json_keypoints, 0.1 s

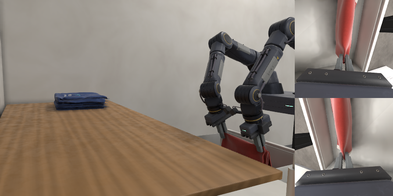R 485 -44 790, -39 2 -92, 92 -6 -39, 8. L 497 157 789, -39 2 -92, -92 6 39, 7. Base. Camera 1332 757 1086, -49 -87 -12, -87 49 1
{"right": {"points": [532.1, -46.7, 900.0, 472.3, -42.9, 795.1, 497.9, -44.5, 784.1]}, "left": {"points": [544.2, 154.3, 899.5, 485.0, 157.7, 794.3, 509.8, 156.2, 783.8]}, "base": [0.0, 0.0, 0.000]}

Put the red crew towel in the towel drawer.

{"right": {"points": [532.5, -47.4, 899.8, 475.5, -43.4, 793.6, 498.1, -44.8, 784.2]}, "left": {"points": [546.4, 154.7, 898.8, 487.5, 158.1, 793.5, 511.9, 156.6, 783.1]}}
